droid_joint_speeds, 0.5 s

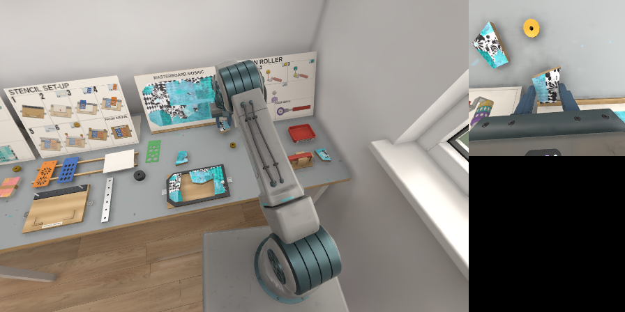R joints -16 60 -9 70 11 50 -5, 690 122 852, 1 1 -100, -16 99 0, 43. Torso joints 563. Base. Camera -4 143 1564, 58 -6 -82, -10 -99 0

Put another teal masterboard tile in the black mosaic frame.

[-0.35, -0.39, 0.00, 0.74, 0.01, -0.34, 0.26, 0.63, 0.000, 0.000, 0.000, -0.002]
